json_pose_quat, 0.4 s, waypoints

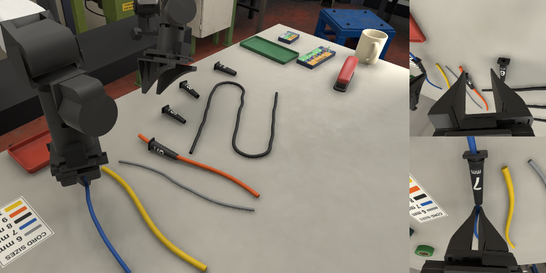R 522 -315 45, 20 -9 -98, 51 86 2, 6. L 428 -49 72, 23 -44 -87, 13 90 -42, 43. Camera 914 -521 497, -43 63 -64, 79 61 6
{"right": {"position": [0.522, -0.315, 0.045], "rotation": [0.109, 0.265, 0.958, -0.019], "gripper": 0.006}, "left": {"position": [0.428, -0.049, 0.072], "rotation": [0.127, 0.038, 0.966, -0.223], "gripper": 0.043}}

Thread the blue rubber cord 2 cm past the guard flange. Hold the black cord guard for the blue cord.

{"right": {"position": [0.528, -0.327, 0.015], "rotation": [0.083, 0.274, 0.958, -0.031], "gripper": 0.024}, "left": {"position": [0.460, -0.030, 0.062], "rotation": [0.122, 0.024, 0.987, -0.101], "gripper": 0.036}}
